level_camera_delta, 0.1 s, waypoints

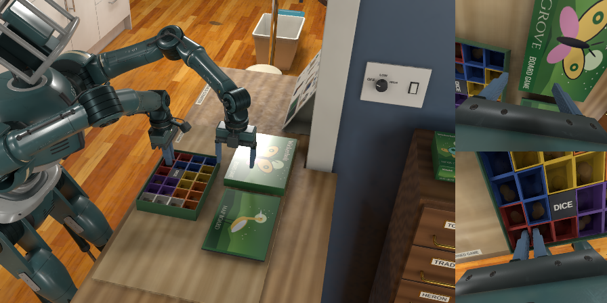R -166 952 1280, 13 99 -3, -25 0 -97, 11. L 36 916 1229, 0 100 0, 97 0 -25, 90. Base. Camera 992, 1 58 81, 100 -1 0

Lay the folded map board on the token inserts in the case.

R500490500501499499500 L500500500499500501500 B500500500
